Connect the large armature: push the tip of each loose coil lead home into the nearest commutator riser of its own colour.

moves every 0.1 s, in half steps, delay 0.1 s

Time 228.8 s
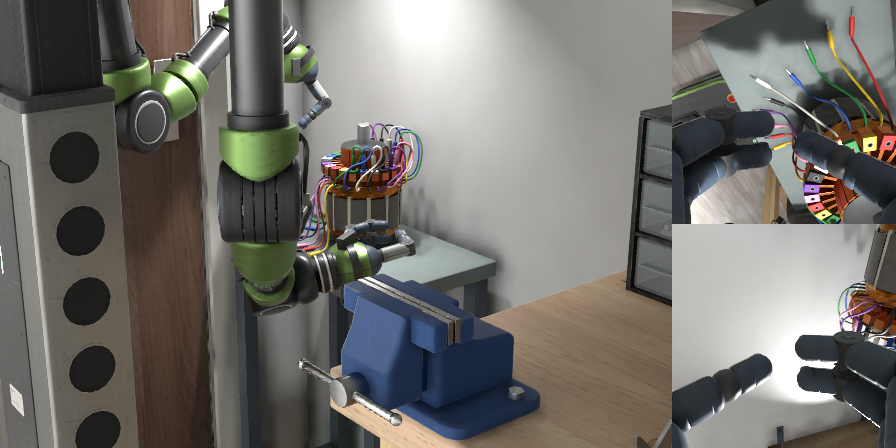C519 R523650664561484578423509563014t500484630i512515631m488515631e476604565 L481626744499600494598502518014t500516630i512486631m488486631e419604680

R552548390495502504500 L521494524470510530500
R552548390496504508500 L524490525471510532500
R551548393497510510500 L537488538479508531500
R551550393496514512500 L550490550490506527500
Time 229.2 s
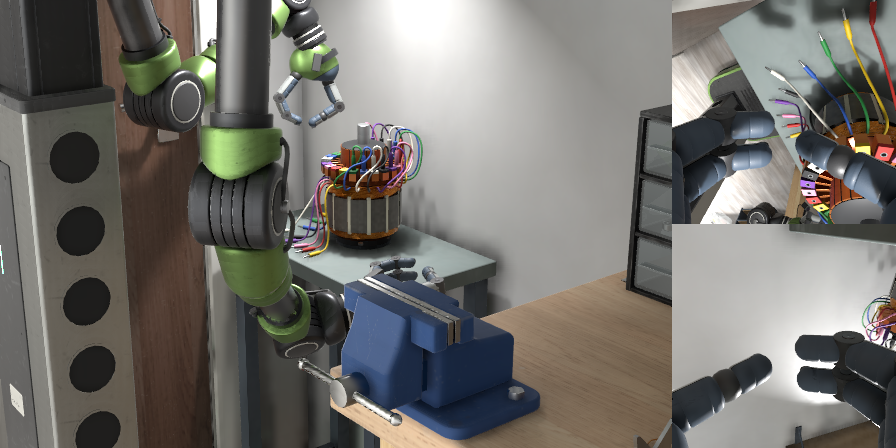C519 R531657647560487579422509562014t500484630i512515631m488515631e470602557 L484625748483596478597520511014t500516630i512486631m488486631e431599695

R549548393496518514500 L554494555511502513500
R549548392496522514500 L550494550527498497500
R548548390497526516500 L543494542538494487500
R546544397497526516500 L535490534538492482500
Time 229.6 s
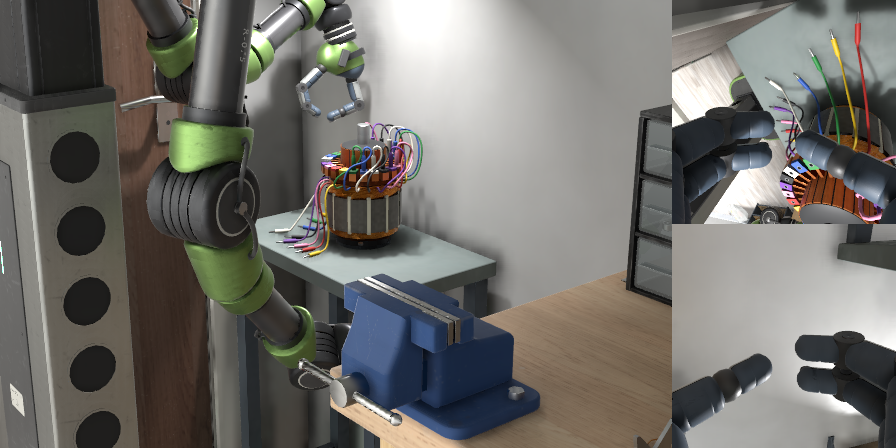C519 R540666629567493574426505567014t500484630i512515631m488515631e459601558 L492624756469592475594534508014t500516630i512486631m488486631e441593705

R533532427498520513500 L523494522528492488500
R518516462 L512496511
L505498502506498498500
hold
